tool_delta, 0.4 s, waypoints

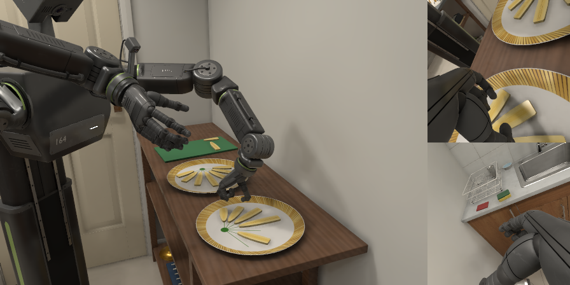R -60 173 618, 89 43 17, 6 25 -97, 81, tips 13 -10 103, 18 89 104, 3 90 105, -11 90 102, -24 88 86. L 46 516 929, 13 99 -5, 92 -14 -35, 25, tips 13 -14 91, 13 -65 92, 5 -37 58, -9 -35 51, -18 -34 46. Base. Camera 1379, -1 33 94, 100 3 0

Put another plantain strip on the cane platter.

R500500500500500500500 L569469488486505442502t501501500i499498500m500501504r500501504l500501503 B500500500
